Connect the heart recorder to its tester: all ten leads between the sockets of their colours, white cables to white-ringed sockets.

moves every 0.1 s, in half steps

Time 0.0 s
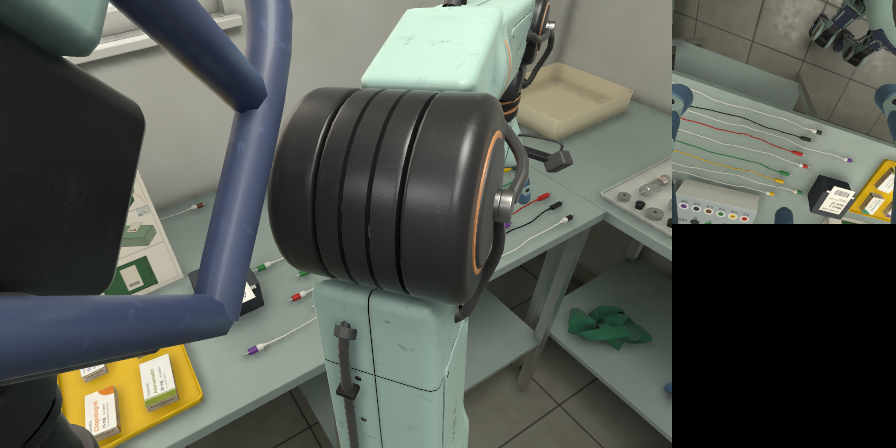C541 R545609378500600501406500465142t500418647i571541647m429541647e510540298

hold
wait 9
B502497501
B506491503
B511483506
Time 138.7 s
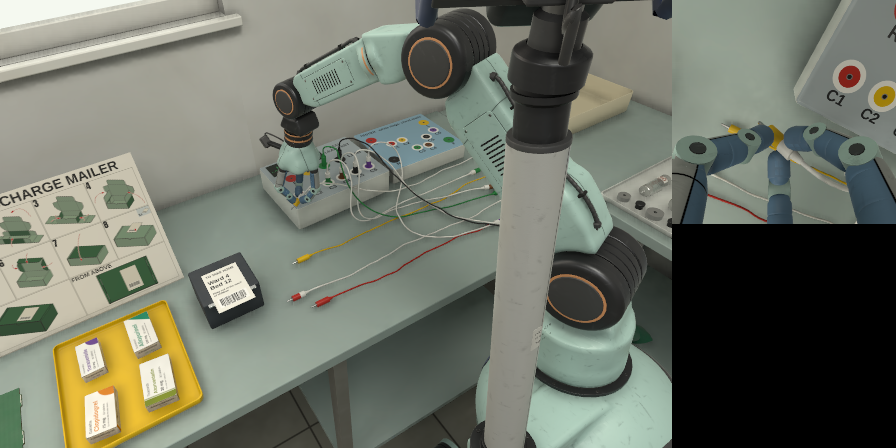C541 R472666465489599503587508550011t500482646i511502645m488502645e539567413

R503460538532496449500
R505470544532496449500
R506480548532498451500
R508492554532498451500
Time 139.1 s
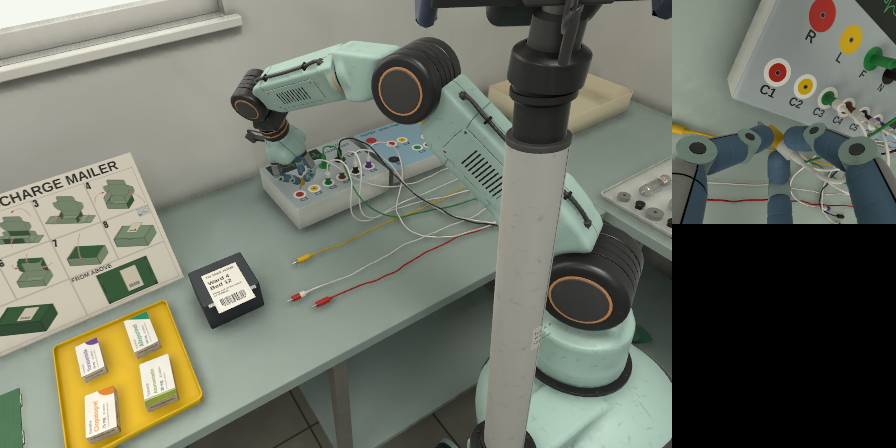C541 R474659476527592530579461547011t500482646i511502645m488502645e528576412

R509504558530498451500
R509522558530498451500
R508538550527496456500
R506544530518498471500
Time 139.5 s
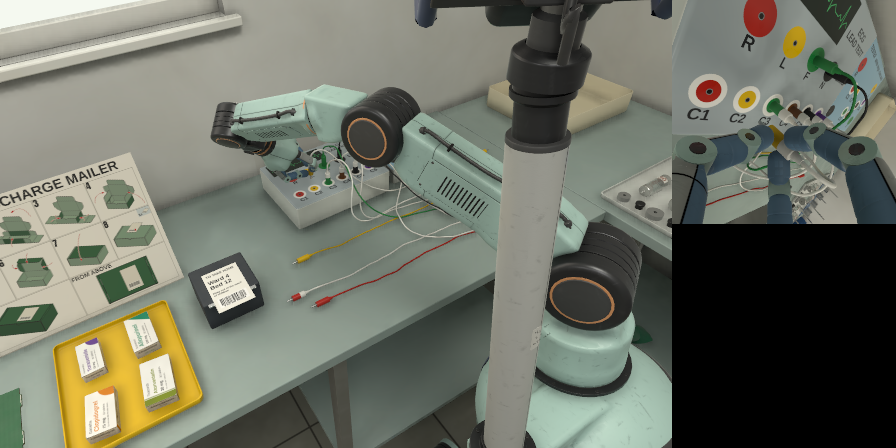C541 R476663488553571547561430537011t500482646i511502645m488502645e516596415

R503540512509498487500
R502524504504498496500
R502510500
hold
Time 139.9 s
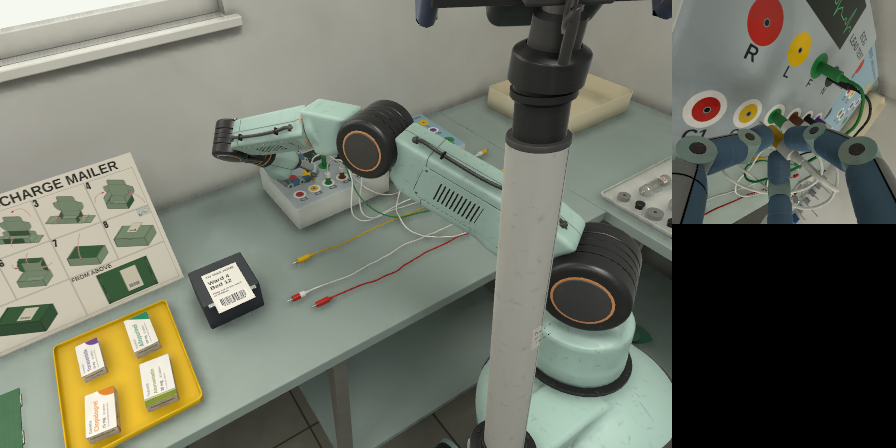C541 R477667489555568549558427536011t500482646i511502645m488502645e514602415

hold
R500510498
R500518498498500498500
R500518500
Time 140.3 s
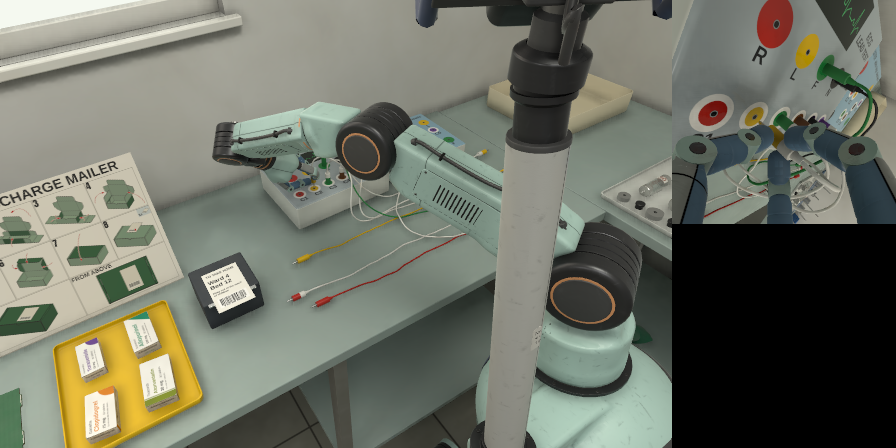C541 R477670489555568549558427536011t500482646i511502645m488502645e514603416

R500512500
R500510500
R500510500
hold
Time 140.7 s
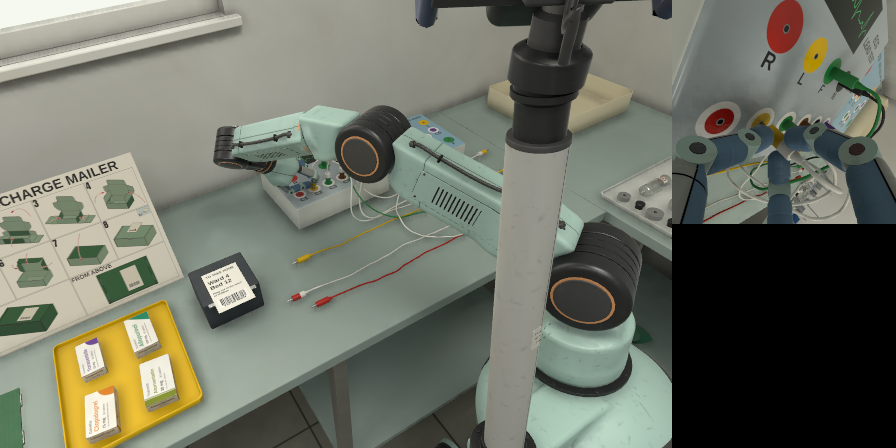C541 R477672489555568548558427536011t500482646i511503645m488502645e513604416

hold
hold
R500506500
R498510498
R498512498
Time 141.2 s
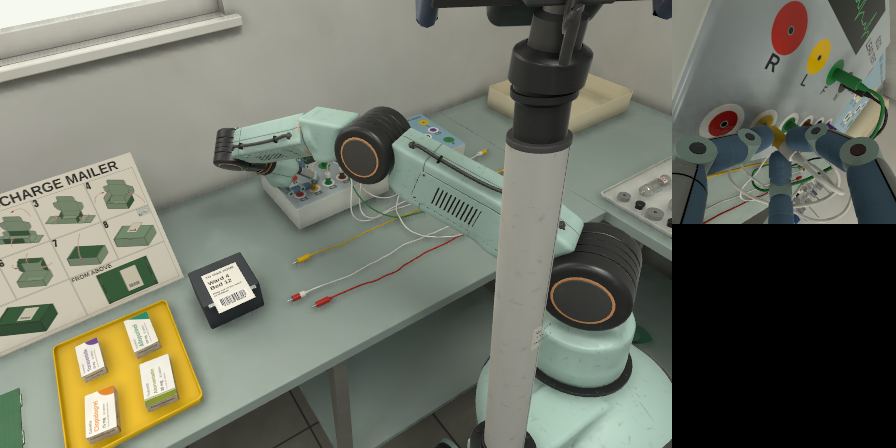C541 R476673489555568549558427536012t500482646i511504645m489503645e513605416

R500512500
R500510500
hold
hold
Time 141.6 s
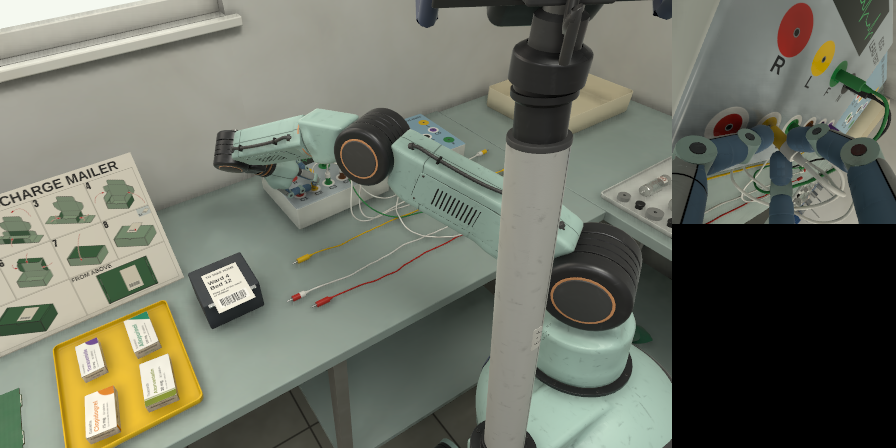C541 R476674488555568549558427536012t500482646i511505645m489504645e513605416

hold
R500502500i493498497m507499497
R500500500496500502500i500499500m501500500
R502494502487500513500t500498500i502501500m498501500
R504488504476502528500i502501500m498501500
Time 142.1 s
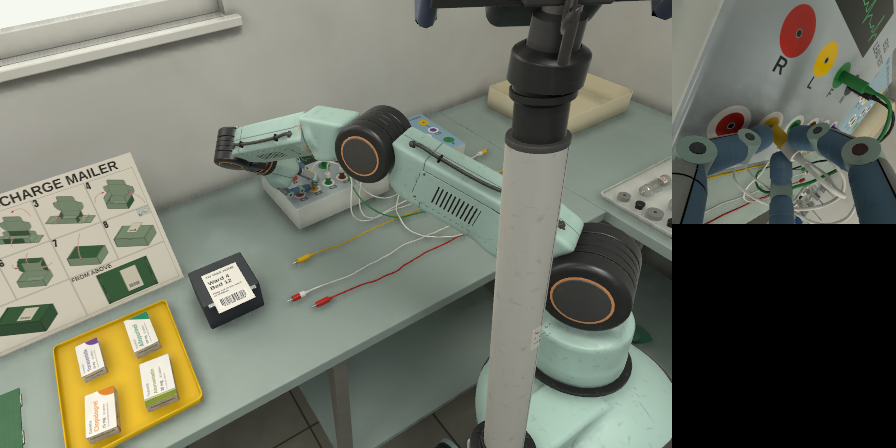C541 R476674488554570547559429538013t500482646i513505645m488504645e514603416

R508484505471502534500
R506484504471500534500m499501500
R506486504471500534500i500501500
R506486506469500537500
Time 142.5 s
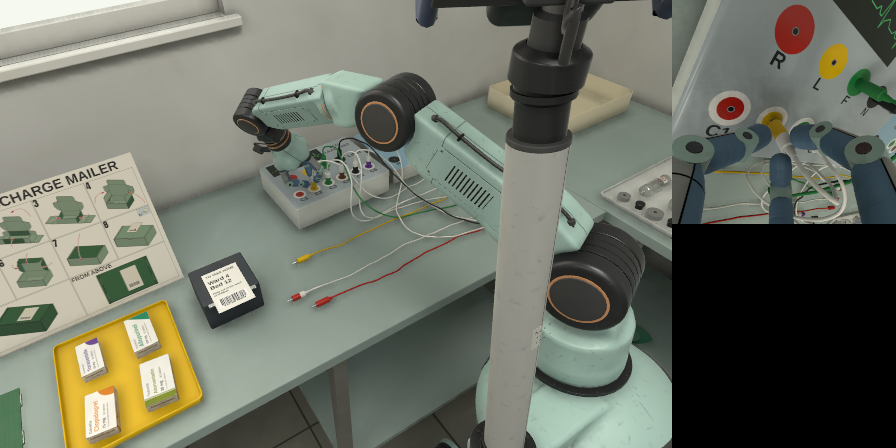C541 R477671489532591528575458551017t500480646i514506645m486505645e523591420

R506486506469500537500i502502500m498502500
R504488506470500532500i502502501m498503501
R502492504481500520500i503503501m497504501
hold
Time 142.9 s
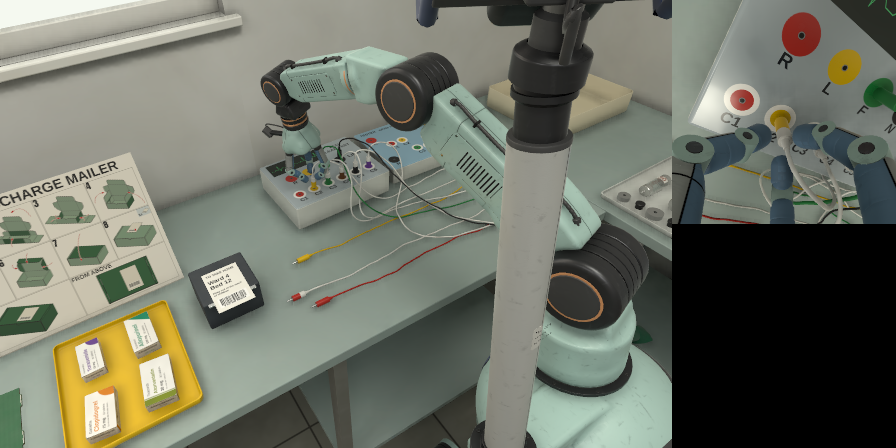C541 R477668489512599509581485557020t500480646i516508646m484508646e531587425

R500500498
hold
R500500500500502502500t500505500i496498500m504499500
R500498502
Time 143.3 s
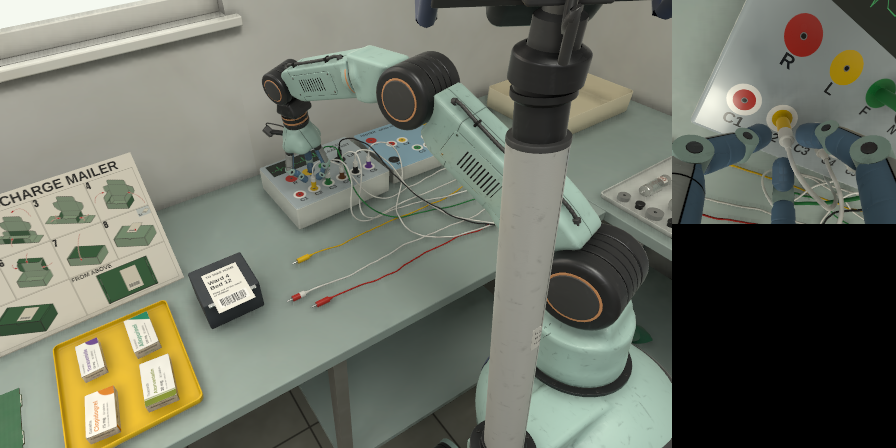C541 R477668489511599509581486556022t500481646i517509646m483509646e531586425

R502496502i496498500m504498500
R502498502t500505500i496498500m504498500
Ri496498500m504498500
Rt500505500i496498500m504498500
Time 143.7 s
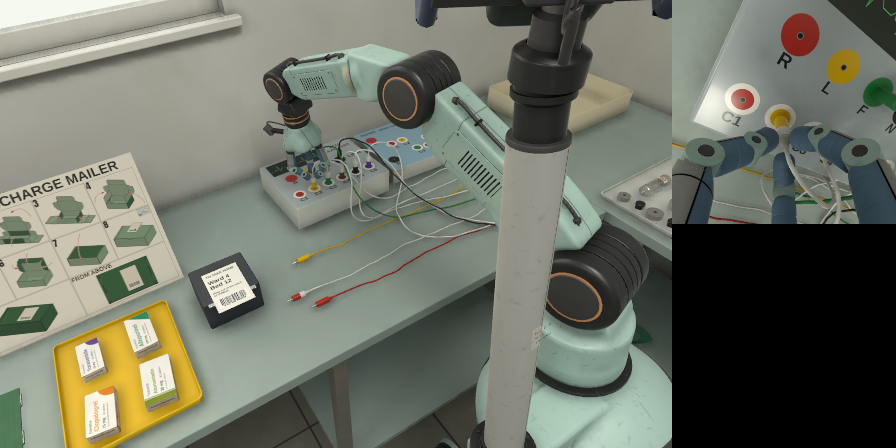C541 R477668490510599509582486556010t500488646i512506647m488507646e532586425

Rt500505500i496498500m504498500
R500506500t500505500i496498500m504497500
R500512500t500505500i496498500m504497500
R500516500t500501500i499499500m501499500
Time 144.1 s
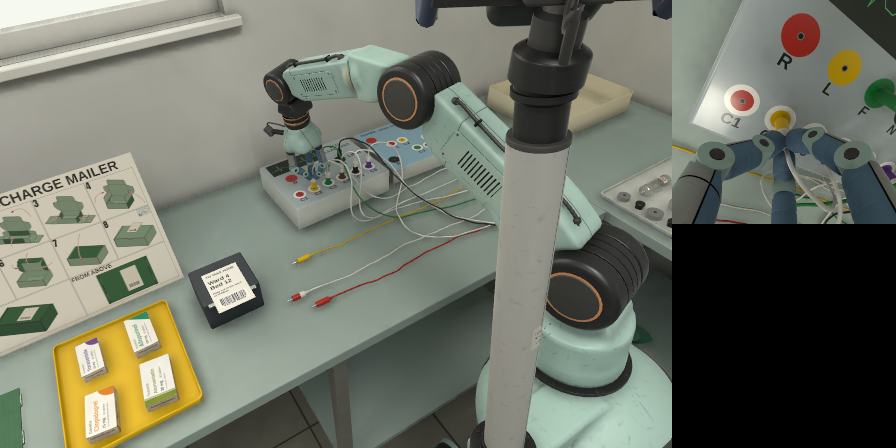C541 R477668490510599509582486556003t500492647i509505647m491505647e531586425

R500520500t500504498i493496497m506496497
R500524500500500500500t500507496i489493494m511493494
R500528500t500509495i487492492m513492492
R500526500
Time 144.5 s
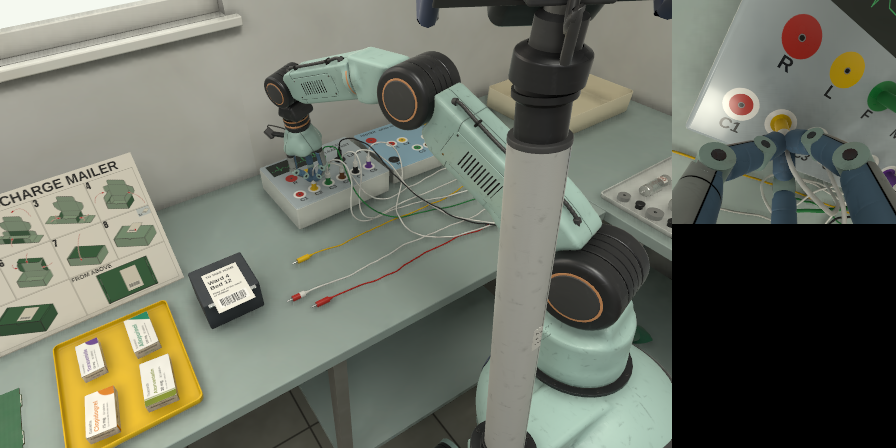C541 R477670490510599510582486556000t500494646i508504647m492505646e531587425

R500532500
R502532500t500508496
hold
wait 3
R502522500t500506497i489494494m511493494
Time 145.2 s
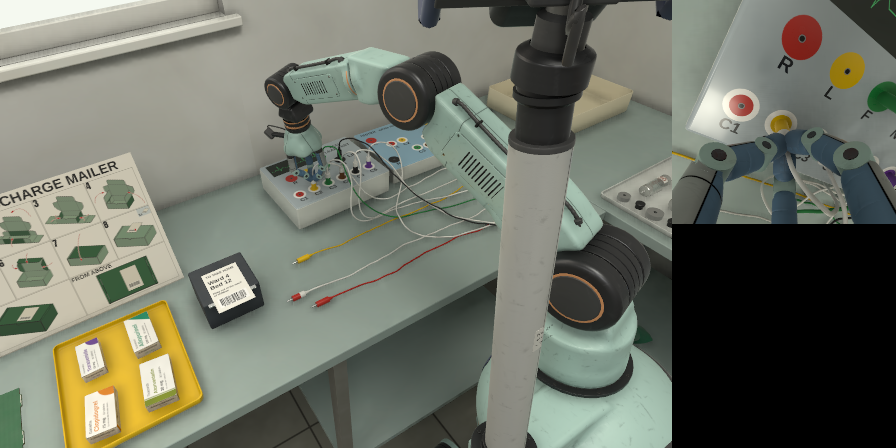C541 R477670490510599510582486556000t500495645i508504646m492505646e531587425

R502514500t500505498i490495495m509494496
R502504500t500504498i491496496m508495496
R502496500t500504499i492496497m507496497
Rt500504499i493497497
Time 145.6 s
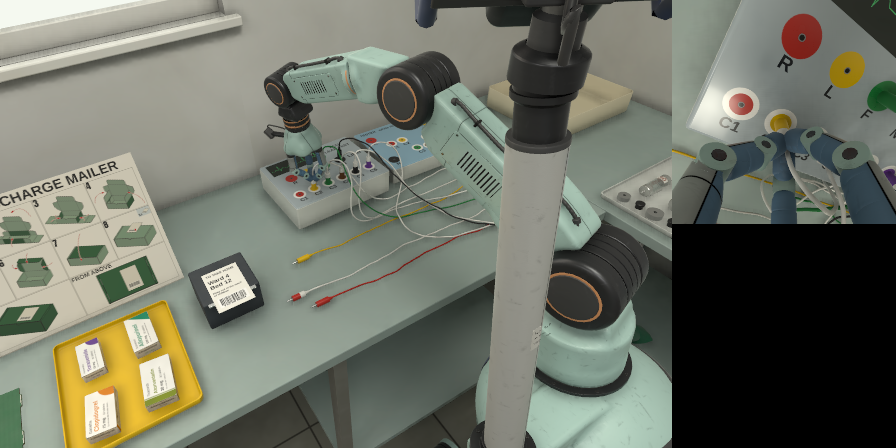C541 R477670490510599509582486556000t500494646i508503647m492504647e531587425

Rt500503499i494498497m506497497
R500498500m506497497
Rt500504498i493497497
hold
Rt500500499i497499498m503499498
R500494500t500493500i503503499m496502499
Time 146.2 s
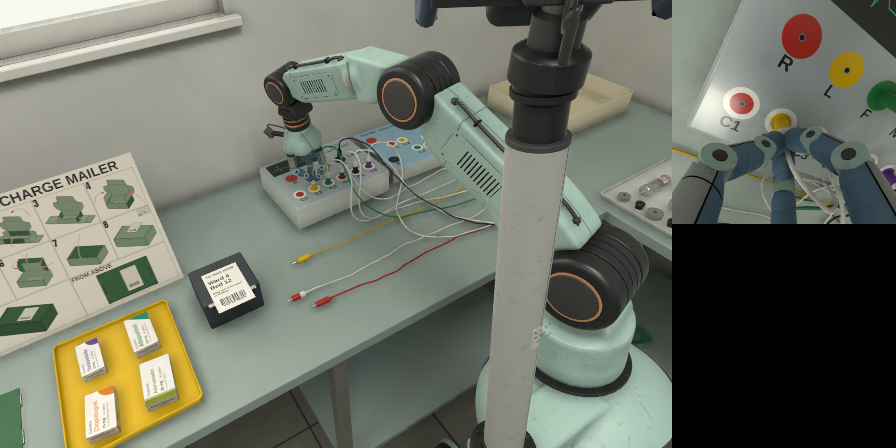C541 R477670490510599509582486556001t500493647i509504648m491505647e531587425

R502482500t500488500i508506499m492505499
R502466498498500502500t500488500m492505500
R505450488495500508500t500493500
R510442473491502515500
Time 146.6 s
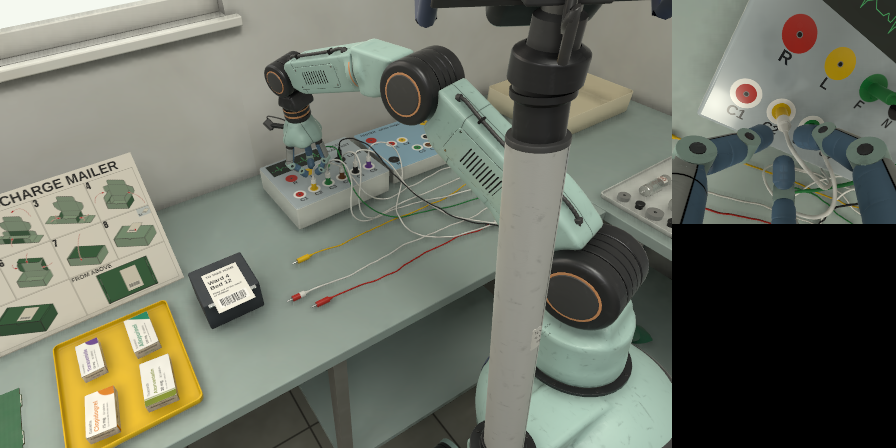C541 R477664489509599508582488556019t500482647i515508646m485509646e534583424

R518454446482502527500
R526478424473502540500
R530510417469502545500
R530540419469502545500
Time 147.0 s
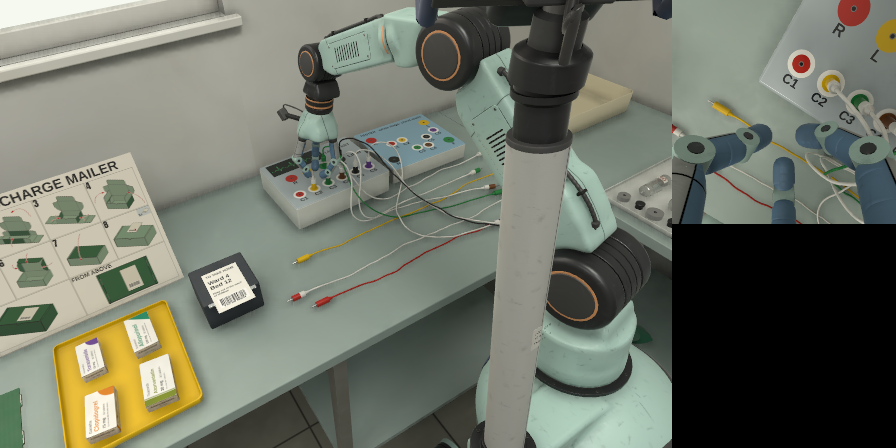C541 R482657474482598491581520554023t500481647i517509647m483510647e547566418

R526562424469502545500
R525574430469504545500
R522580442471504542500
R517584457475502536500
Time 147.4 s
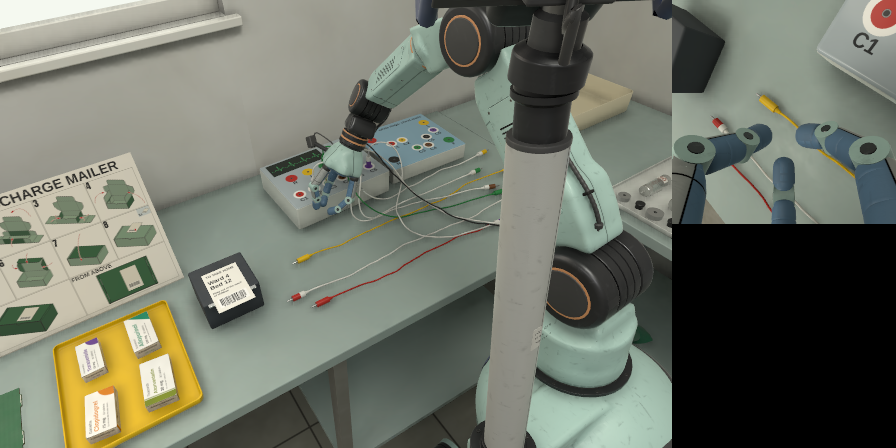C541 R487672459452583472570556544023t500481647i517509647m483510647e553564420

R512576471480502530500
R507562481486502521500
R505534490493500511500
R502510496498500504500
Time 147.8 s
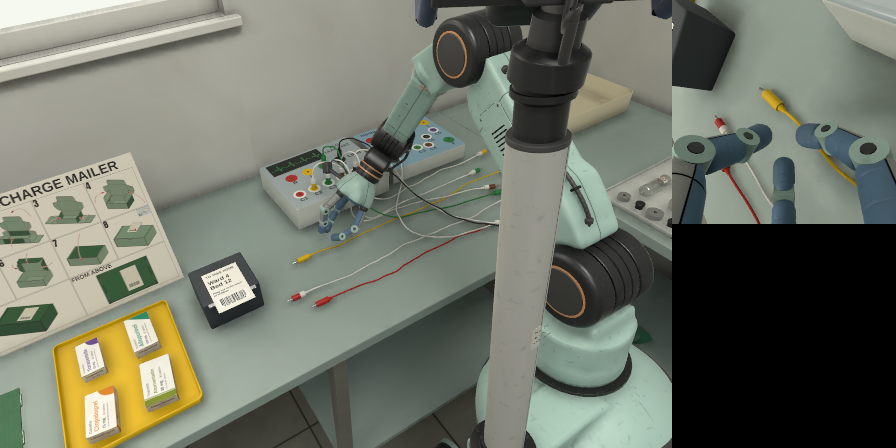C541 R488684454440571464561570537023t500481647i517509647m483510647e553572429

hold
hold
R481510489t500501500i499500500m501499500
R460518479500498498500t500504498i495497497m506497497
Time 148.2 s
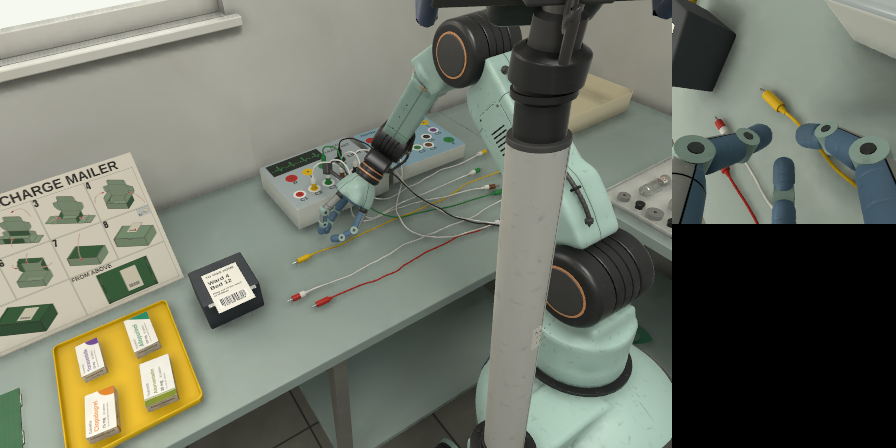C541 R487685453439571464560571537022t500481647i517510647m483510647e552573429

R452522474t500501500i499500500m501500500
R456522475500498500500t500504499i495497498m506497498
R460522477t500507497i491495496m509495496
R466522481498498500500t500499500i501500500m499500500
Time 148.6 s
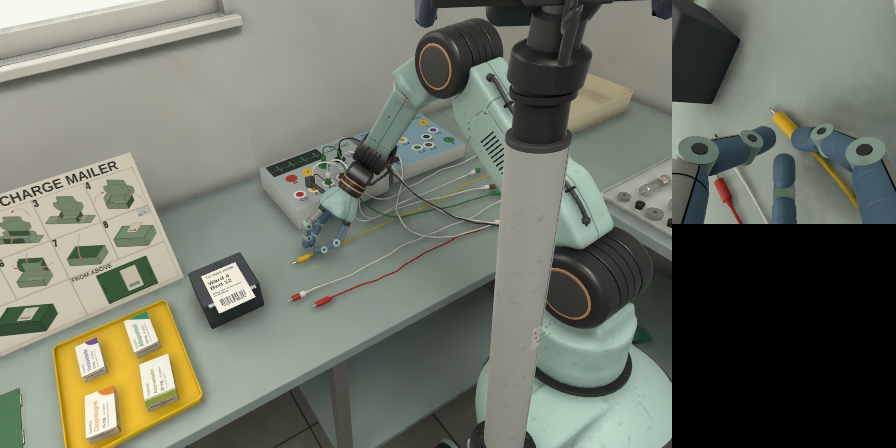C541 R478689448440571463560570537015t500484646i513508645m487508645e546576428

R479524488t500497501i504502502m496502502
R492522497
R498520498
R498518498
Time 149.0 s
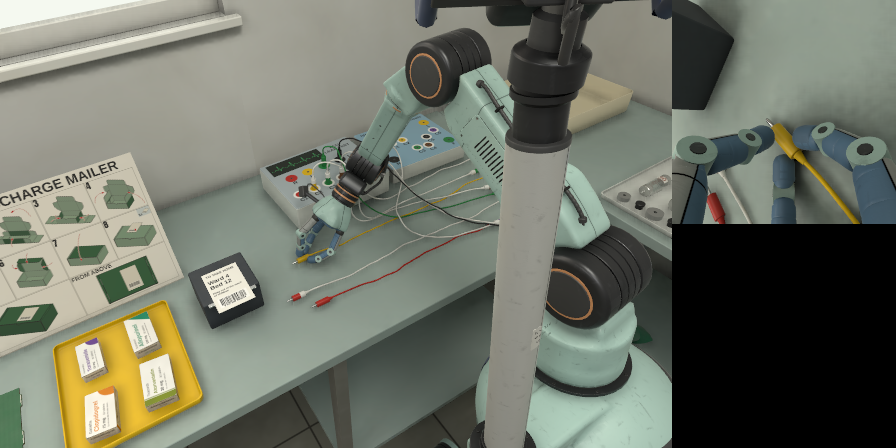C541 R474694446441571462560571537017t500483646i514507646m486507646e543580429

hold
Ri501504502
R498508498i502505502m498505501
Ri502506503m498506502
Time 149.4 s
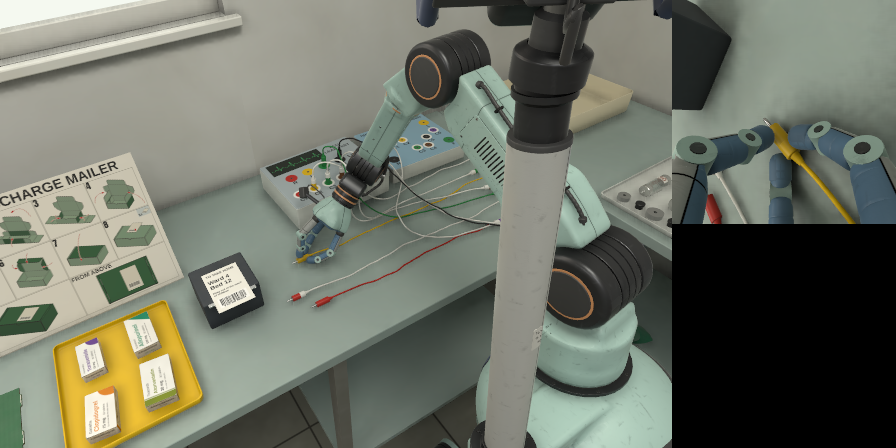C541 R474695446440571462560571537015t500483646i514504645m486505645e543580430

Ri489497498m512497498
Ri483494492m518494492
R498506498500500500500m516495492
Ri485499492m514499492
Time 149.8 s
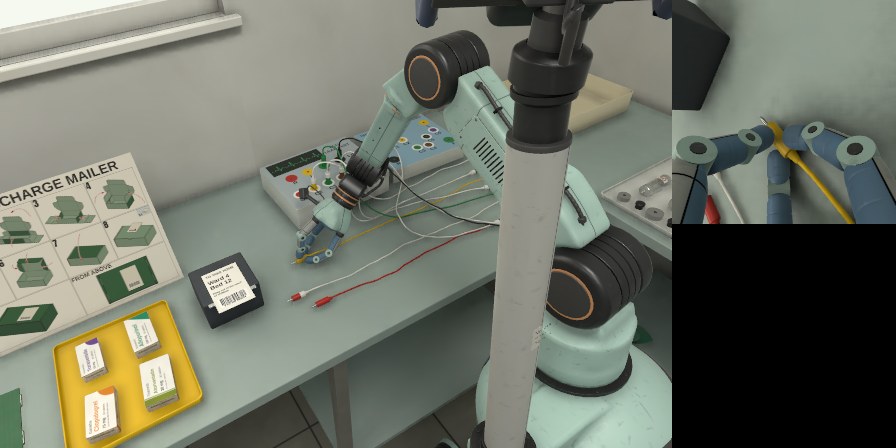C541 R474696446440571462560571537011t500483646i511501645m489501645e542581430

Rm513501493
hold
hold
hold
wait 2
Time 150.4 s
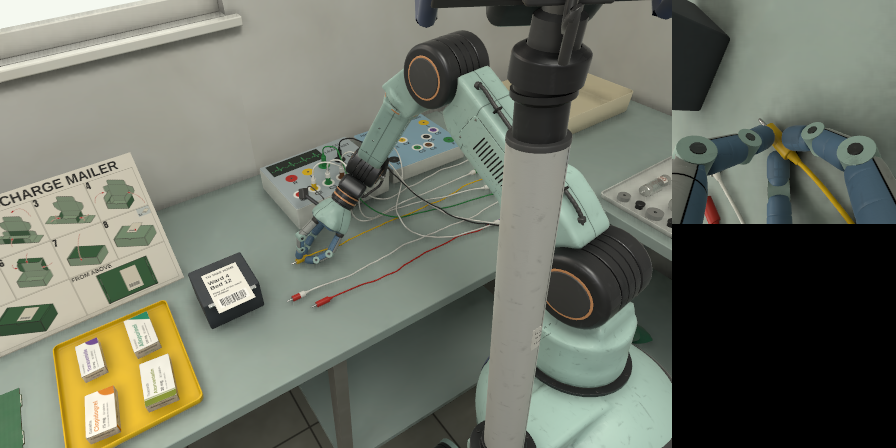C541 R474696446440571462560571537011t500483646i511501644m488501644e542581430

R502496500
R502488502
R502482502
R500478500
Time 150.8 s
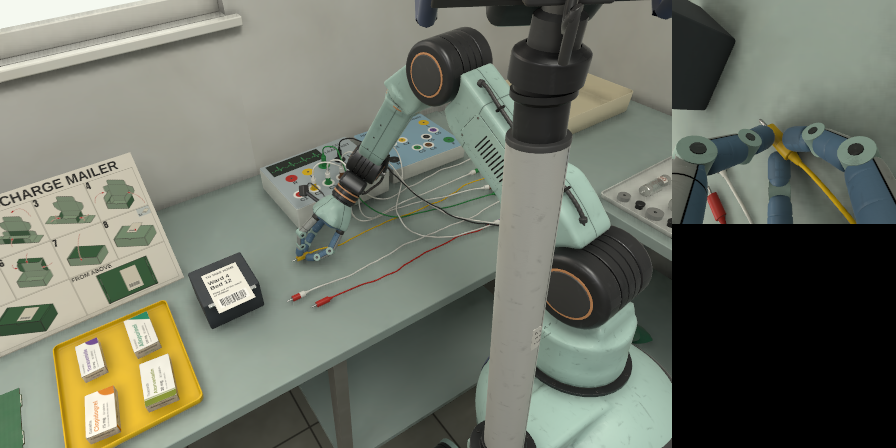C541 R474693446440571462560571537011t500483646i511502644m488502644e543579429

R500472500
R500470500
R500480500
hold
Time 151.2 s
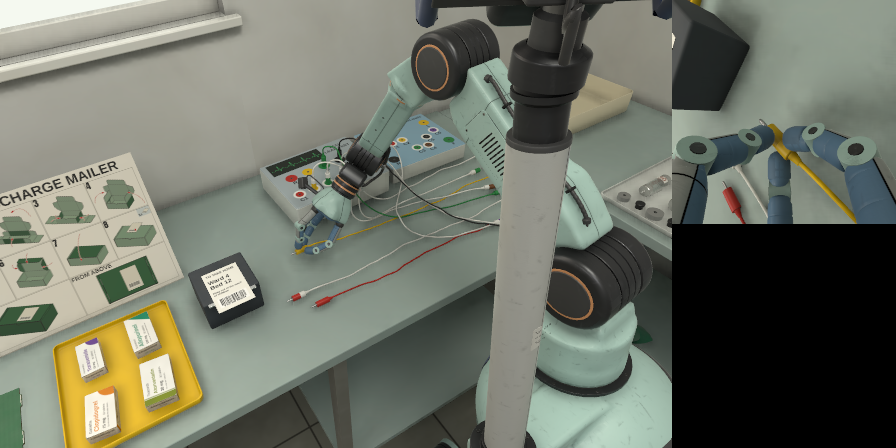C541 R474688446440571462560571537011t500483646i511502644m488502644e545576427

hold
R499470508511496489500
R497438516522492476500
R496416522532490467500
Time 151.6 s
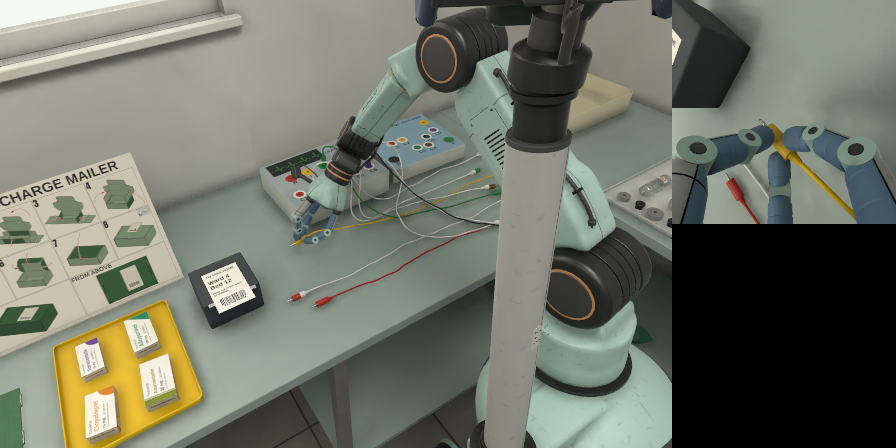C541 R474682448447578466564562544011t500483646i511502644m488503644e546570422

R494408531539488461500
R493410543541488459500
R494420553541488459500
R495436563541488459500
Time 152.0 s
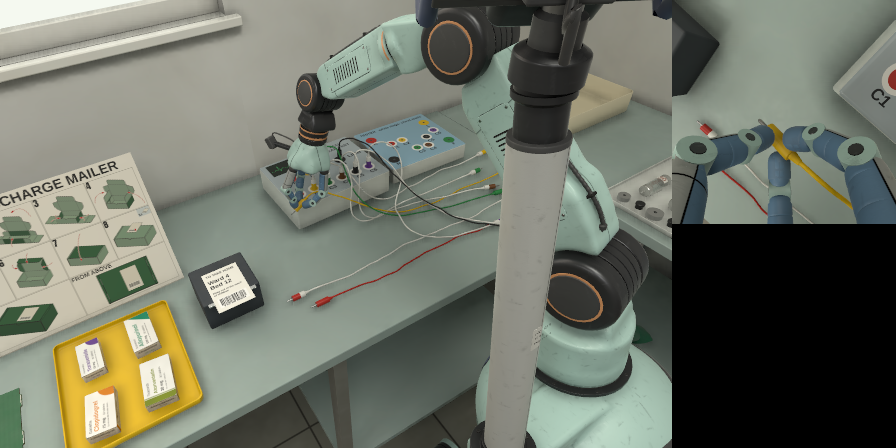C541 R474662458478597492572522566011t500483646i511502644m488503644e546562411

R493448571543488459500
R492462583543488457500
R491476591543488457500
R492492601543488457500
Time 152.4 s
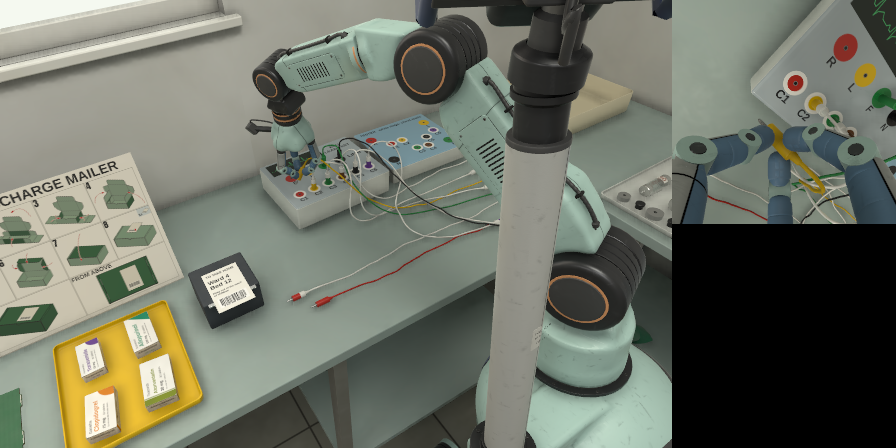C541 R473654477508597522566478572011t500483646i511502644m488503644e536569412

R492504605543488459500
R492514609543488459500
R492520603543486459500
R493540587539488461500
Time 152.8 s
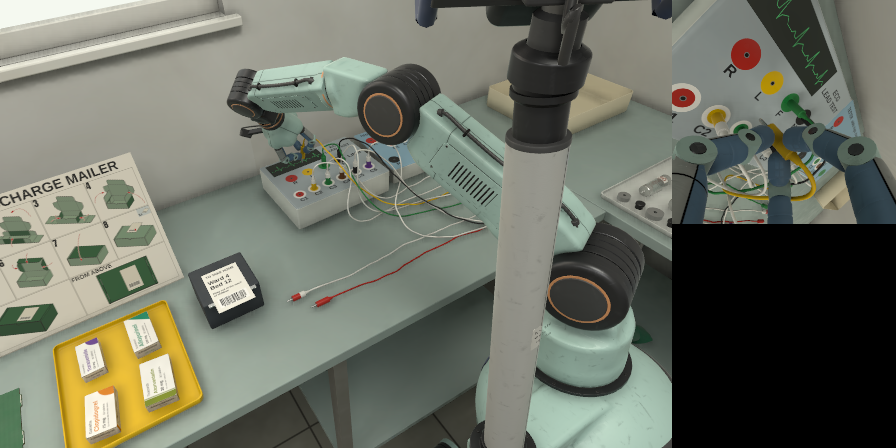C541 R471657501531580552547440564011t500483646i511502644m488503644e523588418

R495556565534490467500
R499556536520492478500
R501546514509496489500
R502528502
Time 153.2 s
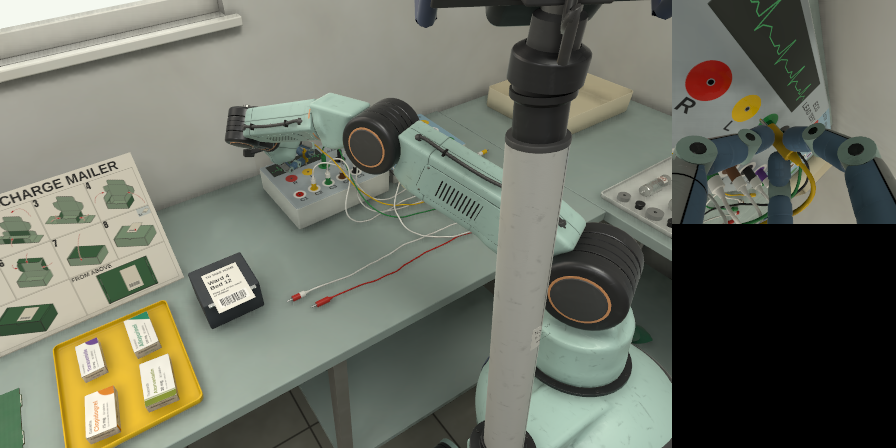C541 R471667508538568563537427557011t500483646i511502644m488503644e517603420

hold
hold
hold
hold
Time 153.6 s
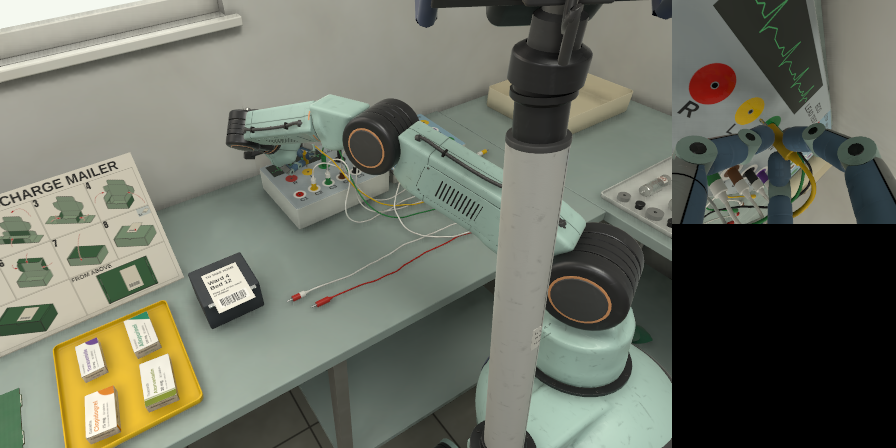C541 R471667508538568563536427557011t500483646i511502644m488503644e517604420

hold
R502508500498500502500
R502516500
R502516500
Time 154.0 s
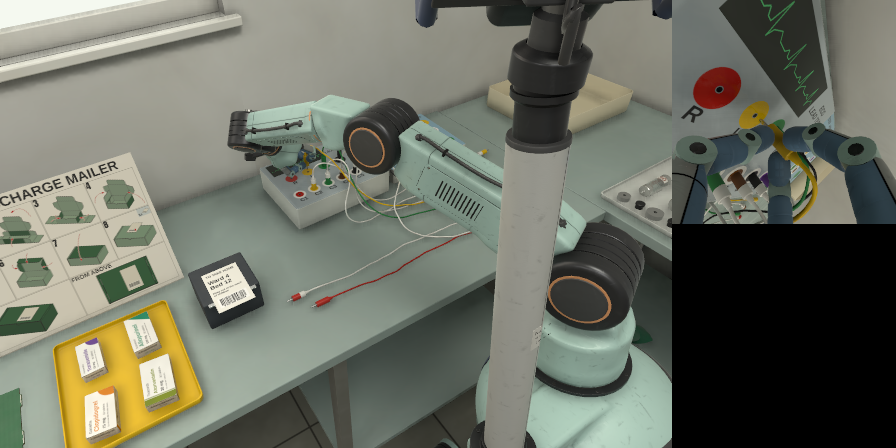C541 R472669508537569562537427558011t500483646i511502644m488503644e517604420

R502514500498500500500
R502512500
R500510500
hold
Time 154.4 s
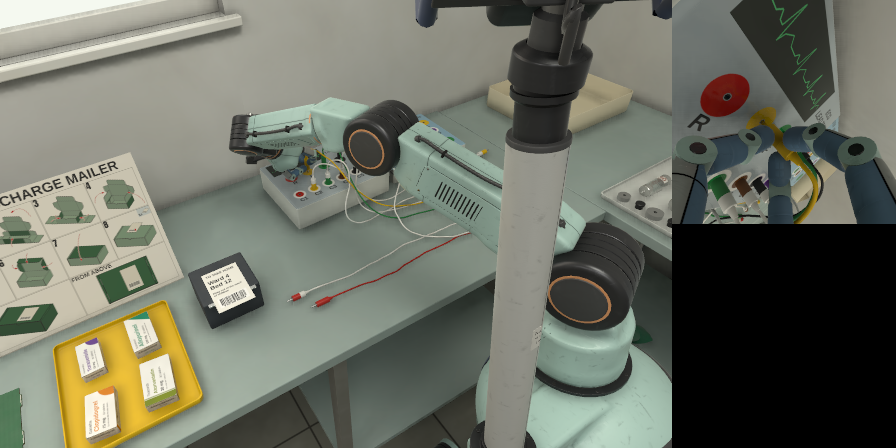C541 R472672507537569562537428558011t500483646i511502644m488503644e517605421

R500502500
hold
hold
hold
